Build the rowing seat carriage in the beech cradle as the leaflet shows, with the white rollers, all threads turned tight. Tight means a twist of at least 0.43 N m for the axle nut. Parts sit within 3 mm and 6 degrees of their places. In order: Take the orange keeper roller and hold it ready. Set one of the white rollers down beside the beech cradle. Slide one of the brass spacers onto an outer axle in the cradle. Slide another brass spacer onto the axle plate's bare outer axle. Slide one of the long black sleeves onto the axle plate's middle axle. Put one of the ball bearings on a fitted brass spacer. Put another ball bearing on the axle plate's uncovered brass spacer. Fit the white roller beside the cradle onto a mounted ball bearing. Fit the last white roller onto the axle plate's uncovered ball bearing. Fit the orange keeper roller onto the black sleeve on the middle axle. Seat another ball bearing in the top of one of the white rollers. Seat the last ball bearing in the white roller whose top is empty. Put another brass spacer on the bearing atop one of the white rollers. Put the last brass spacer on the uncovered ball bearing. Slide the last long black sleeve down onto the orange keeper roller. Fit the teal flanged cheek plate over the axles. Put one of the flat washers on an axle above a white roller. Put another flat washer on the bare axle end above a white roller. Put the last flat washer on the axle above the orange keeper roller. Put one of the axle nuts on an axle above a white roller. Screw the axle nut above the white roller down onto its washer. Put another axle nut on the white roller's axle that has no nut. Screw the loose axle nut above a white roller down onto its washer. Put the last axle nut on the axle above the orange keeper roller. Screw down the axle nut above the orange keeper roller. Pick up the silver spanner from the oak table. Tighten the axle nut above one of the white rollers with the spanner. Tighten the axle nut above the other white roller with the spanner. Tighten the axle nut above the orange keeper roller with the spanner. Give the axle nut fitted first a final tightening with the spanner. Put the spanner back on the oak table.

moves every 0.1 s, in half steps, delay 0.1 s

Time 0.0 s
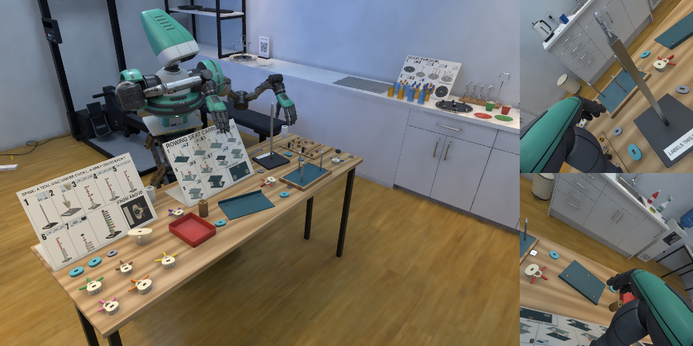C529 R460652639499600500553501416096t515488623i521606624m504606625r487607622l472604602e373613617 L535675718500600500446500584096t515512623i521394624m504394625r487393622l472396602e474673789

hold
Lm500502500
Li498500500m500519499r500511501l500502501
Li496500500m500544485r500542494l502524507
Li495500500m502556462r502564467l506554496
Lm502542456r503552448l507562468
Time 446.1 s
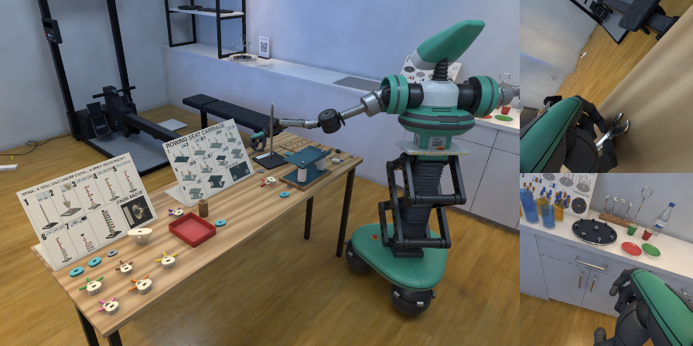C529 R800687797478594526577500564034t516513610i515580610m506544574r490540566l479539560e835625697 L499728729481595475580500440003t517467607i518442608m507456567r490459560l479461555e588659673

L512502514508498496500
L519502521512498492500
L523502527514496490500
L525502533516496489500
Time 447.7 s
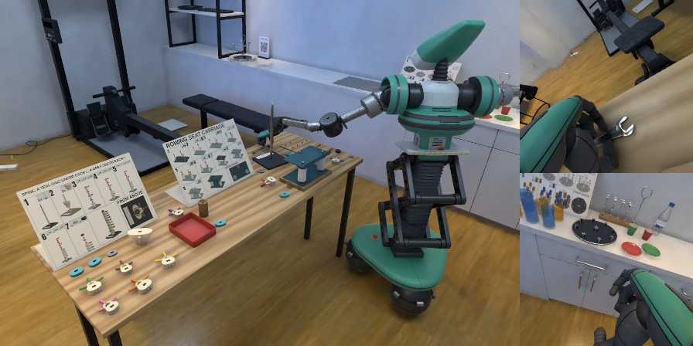C529 R800687798478594526577500564034t516513610i515580610m506544574r490540566l479539560e835625697 L512729745500600500584500445008t518470607i518437608m507456570r490460563l478460556e591663673

hold
hold
L496498494r500500501l501501501
L489498484r500500501
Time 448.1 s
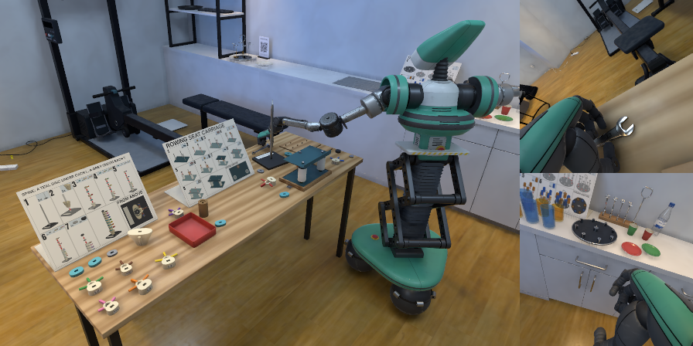C529 R800687798478594526577500564034t516513610i515580610m506544574r490540566l479539560e835625697 L512728745500600500584500445011t518472607i518434608m506457574r490459565l478460558e591663673

L487498478
L485498477
L487498480
L492498488
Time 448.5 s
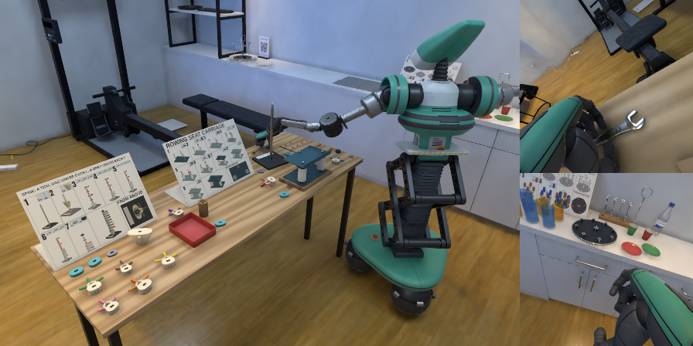C529 R800687797478594526577500564034t516513610i515580610m506544574r490540566l479539560e835625697 L509728740500600500584500445011t518472607i518434608m506457574r490460566l479461559e591663671

L496500494
hold
hold
hold
L500500500500504500500
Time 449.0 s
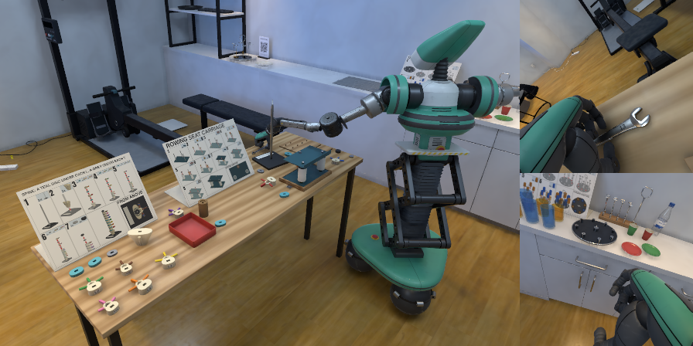C529 R800687797478594526577500564034t516513610i515580610m506544574r490540566l479539560e835625697 L508728740500600500584500445011t518472607i518434608m506457574r490460566l479461559e591663671

L498502502500512500500
L498502502500512500500
L500502502500508500500
hold
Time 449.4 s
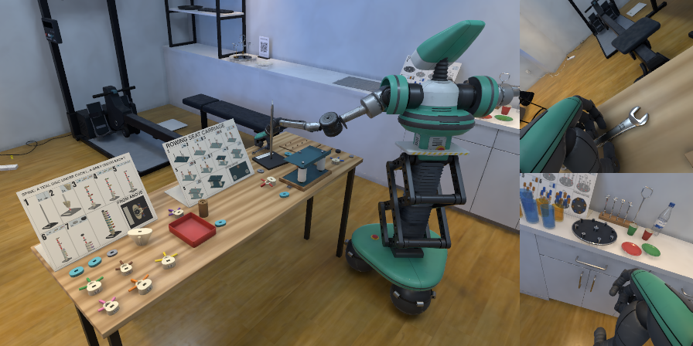C529 R800687798478594526577500564034t516513610i515580610m506544574r490540566l479539560e835625697 L508729740500600500580500440011t518472607i518434608m506457574r490460566l479461559e591663672

L500502500
L500504500
hold
hold
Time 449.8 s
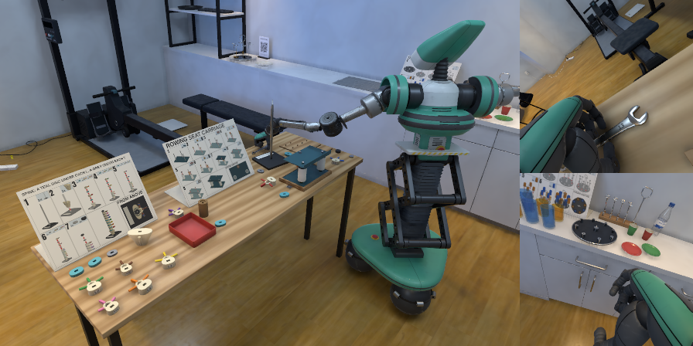C529 R800687797478594526577500564034t516513610i515580610m506544574r490540566l479539560e835625697 L508729740500600500580500439011t518472606i518434607m506457574r490460566l479461559e591663673

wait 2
L500500500t500497500i500502501
L500498500t500495500i500504501
hold
Lt500497500i500505500
Li501505500
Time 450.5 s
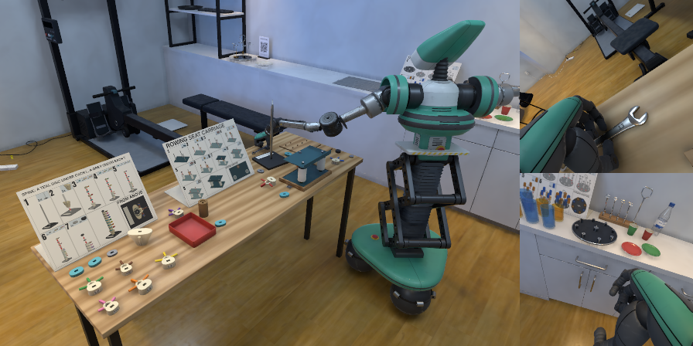C529 R800687797478594526577500564034t516513610i515580610m506544574r490540566l479539560e835625697 L508729740500600500580500439006t518468607i518437608m506457574r490460566l479461559e591663673

Lt500499500i501505500
Li501505500
Lt500501499i500501499
Lt500499498i500502498m500500499r500500499l500500499
Lt500497498i500503498m501500497r500500497l500500497
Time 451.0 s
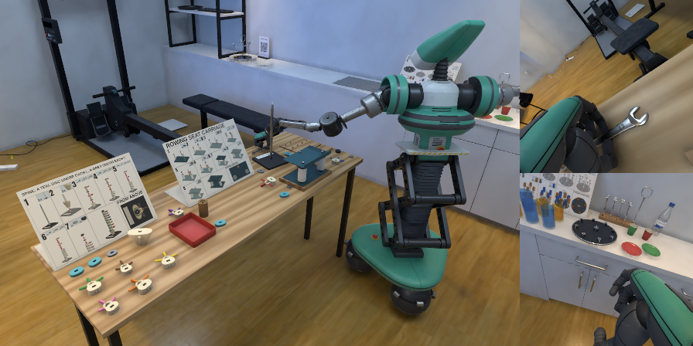C529 R800687797478594526577500564034t516513610i515580610m506544574r490540566l479539560e835625697 L508729740500600500580500439003t518468606i519442608m506457574r490460566l479461559e591663673

hold
Lm500500497r500500497
Li501504498m500500497r500500497l501499498
Lm500500497l501499498
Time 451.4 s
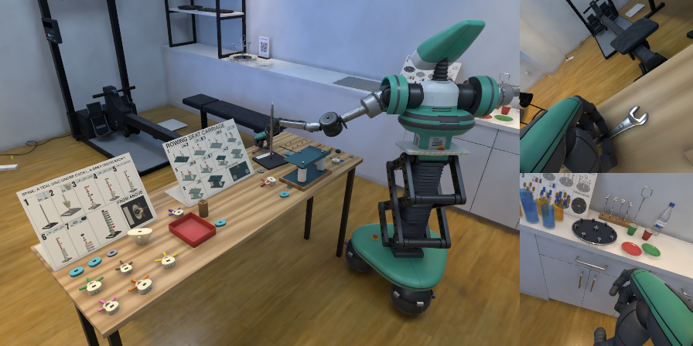C529 R800687797478594526577500564034t516513610i515580610m506544574r490540566l479539560e835625697 L508729740500600500580500439002t517466606i518442608m506457570r490460563l479461556e591663673

Lm500500497r500500497l500499498
hold
L500492500m500500497r499499497l500500498
L500482500
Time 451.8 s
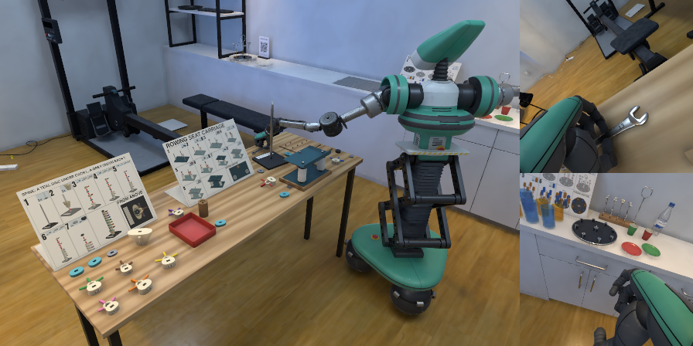C529 R800687797478594526577500564034t516513610i515580610m506544574r490540566l479539560e835625697 L508728740500600500580500439002t518466606i519442608m506457567r490459559l479459554e590662672

L500466500
L502458500
L508456500500508500500t500497499i500503499m500499499r500499499l500499499
L518466499500518498500
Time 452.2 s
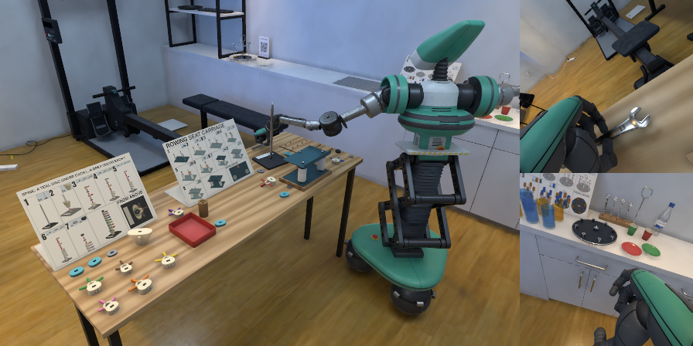C529 R800687797478594526577500564034t516513610i515580610m506544574r490540566l479539560e835625697 L508722740500600500579500439002t518466606i519443607m507457565r490459558l479459553e590661670

L528484501500528500500
L538500503500534500500t501496498i501504499r500499500
L546506504500540500500
L552502506500544498500
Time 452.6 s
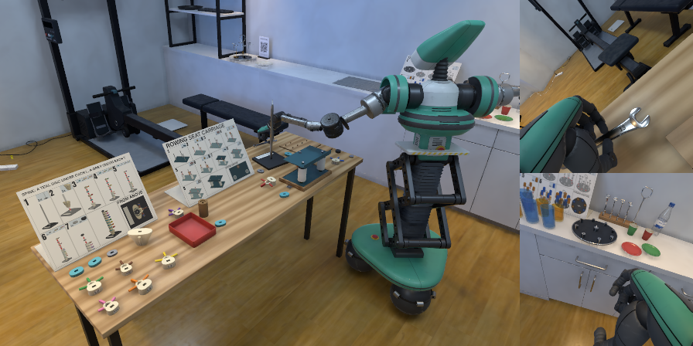C529 R800687797478594526577500564034t516513610i515580610m506544574r490540566l479539560e835625697 L515719741499600500565500424002t518466607i519443608m507456564r490458557l478458552e591661665

L556490508500546498500
L562480510502546498500
L567468514502546498500
L571460515500546498500
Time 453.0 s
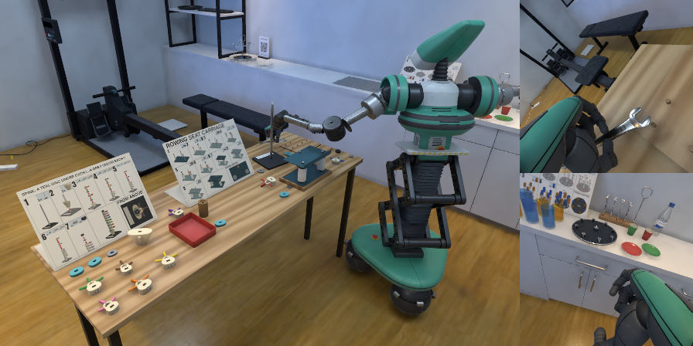C529 R800687798478594526577500564034t516513610i515580610m506544574r490540566l479539560e835625697 L527717742500600500538500407002t518466607i519443608m507456564r490457557l478458552e593663661

L571452517500548498500
L573450515500548498500
L573450517500546498500e496488492
L573452517500546498500e494486496
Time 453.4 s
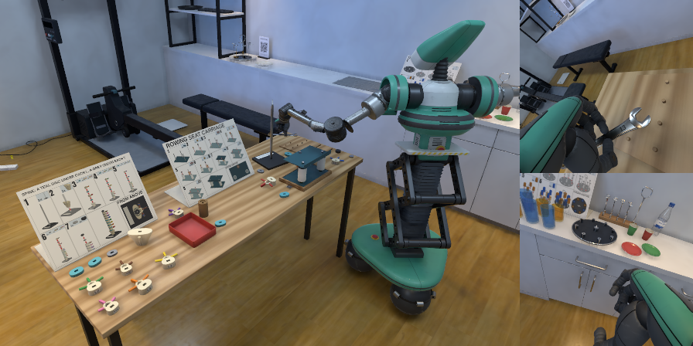C529 R800687798478594526577500564034t516513610i515580610m506544574r490540566l479539560e835625697 L543707746499600500501500400002t518466607i519443608m507456564r490457557l478458552e593662657

L573452517500546498500
L573452517500548498500
L573452517500548498500
L573454517500546498500
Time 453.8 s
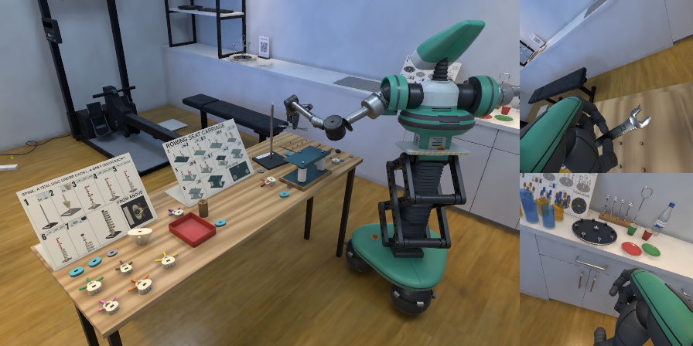C529 R800687797478594526577500564034t516513610i515580610m506544574r490540566l479539560e835625697 L556698749499600500472500404002t518466607i519443608m507456564r490457557l478458552e592661657

L571456517500544498500
L569458518500544498500
L561460516500538500500
L552466512498532500500e487478516
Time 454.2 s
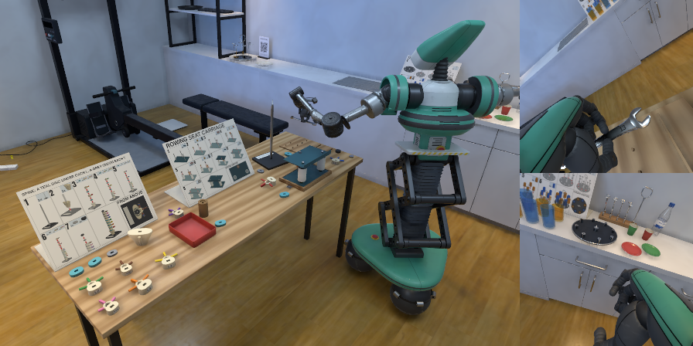C529 R800687797478594526577500564034t516513610i515580610m506544574r490540566l479539560e835625697 L570690753500600501444500417002t518466607i519443608m507456564r490457557l478458552e590658660

L542474508498526498500e489480514
L532482507500520498500e490484512
L516488505502512498500e496494508
L506496502
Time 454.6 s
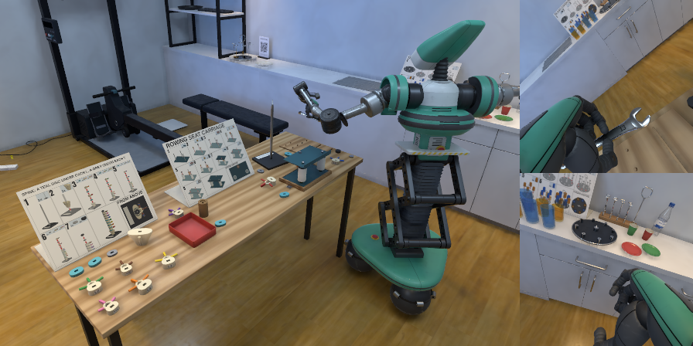C529 R800687798478594526577500564034t516513610i515580610m506544574r490540566l479539560e835625697 L579685755500600500430500429002t518466607i519443608m507456564r490457557l478458552e588654663

hold
hold
hold
B493500509
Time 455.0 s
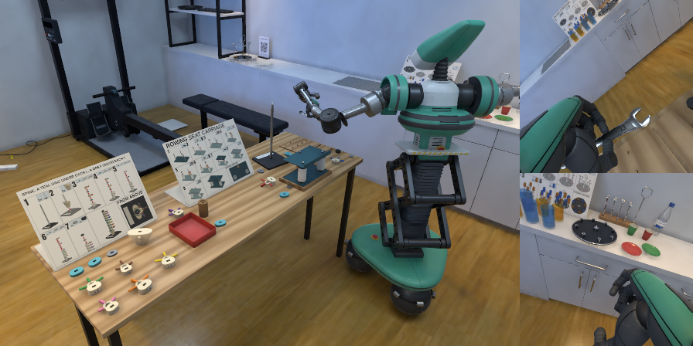C529 R800687797478594526577500564034t516513610i515580610m506544574r490540566l479539560e835625697 L579685755500600501430501429002t518466607i519443608m507456564r490457557l478458552e588655664

B480500526
B467500544
B457500557
B451499565
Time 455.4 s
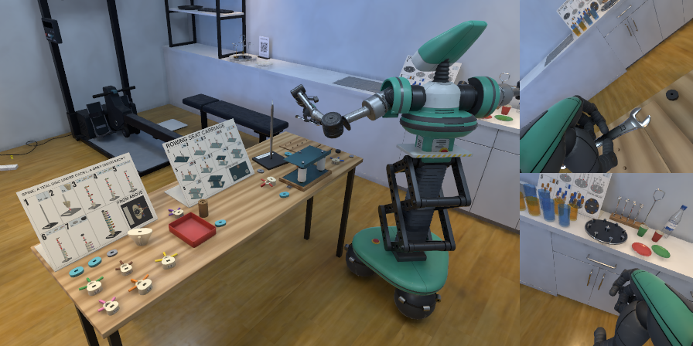C529 R784687795475594523569500572034t516513610i515580610m506544574r490540566l479539560e831625699 L569685728500600500438500421002t518466607i519443608m507456564r490457557l478458552e588654639

B450498567
B455499562
B463499551
B474500535
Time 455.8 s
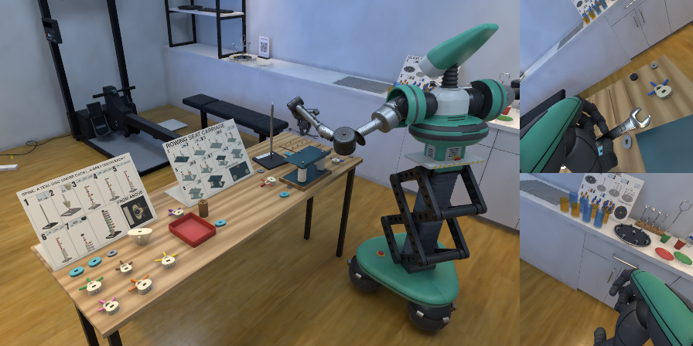C529 R761687786472594519556500583034t516513610i515580610m506544574r490540566l479539560e824625701 L561685684500600501453501412002t518466607i519443608m507456564r490457557l478458552e595655599

L500500504498500500500 B488500517
L500500506
hold
hold
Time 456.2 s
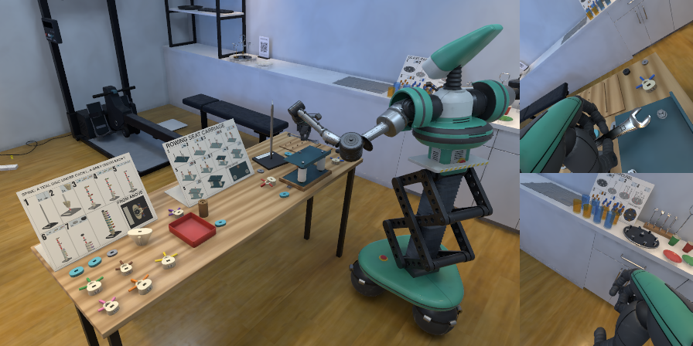C529 R757688786471594518553500585034t516513610i515580610m506544574r490540566l479539560e822625701 L561685677500600500455500410002t518466607i519443608m507456564r490457557l478458552e597655593

hold
hold
hold
hold
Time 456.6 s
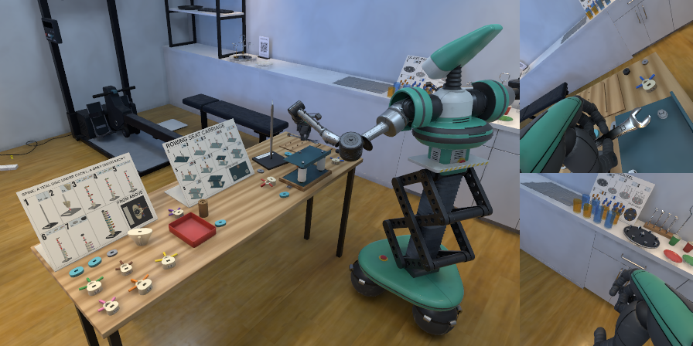C529 R757687785471594518553500585034t516513610i515580610m506544574r490540566l479539560e822625701 L561685676500600500455500411002t518466607i519443608m507456564r490457557l478458552e597654593

L492500492500508500500t501494497i500504498
L483500479502518502500t501493496i500505498r500500499
L475502469502526502500t501492496m500499499
L469504463502530502500i501506498l500500499
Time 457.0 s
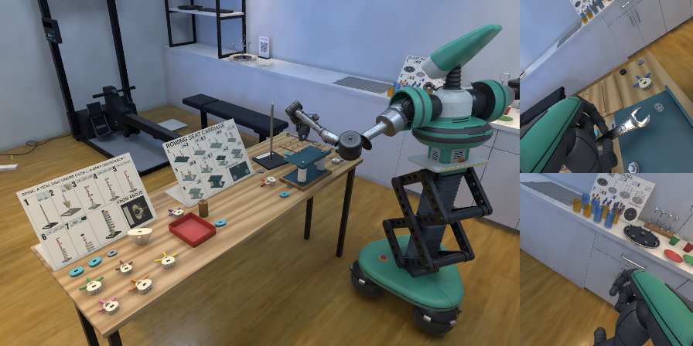C529 R758687786471594518553500585034t516513610i515580610m506544574r490540566l479539560e822625701 L558685673499600501446501416002t518466607i518443608m507455564r490458557l478459552e596654594

L462504457502536502500r500499499
L458504453502540502500i501506497m500500499
L456506452500542502500
L458506453500540504500
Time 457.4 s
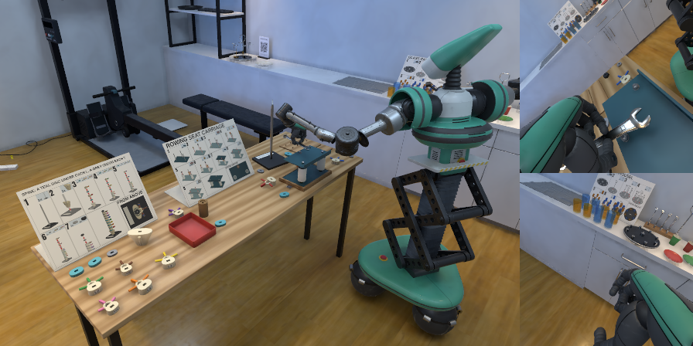C529 R758687786471594518553500585034t516513610i515580610m506544574r490540566l479539560e822625701 L549687664499600503425501434002t518466607i519444608m507455563r490457556l478459551e593648598

L465512459502534504500
L471522467502528502500
L481530479500518502500
L492532488498510502500e494484506
